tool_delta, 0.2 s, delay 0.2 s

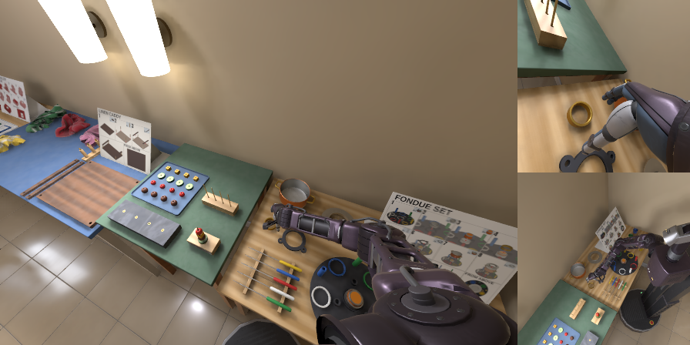R 73 737 409, 1 100 0, -15 0 99, 79, tips 13 -6 105, 20 85 105, 5 85 105, -9 34 55, -18 33 50. Base. Head -17 47. Camera 824, 0 73 68, 100 0 0

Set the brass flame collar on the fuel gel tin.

R516524530500500503501t500499500i500500500m500500500r500501500l500500500 B500500500
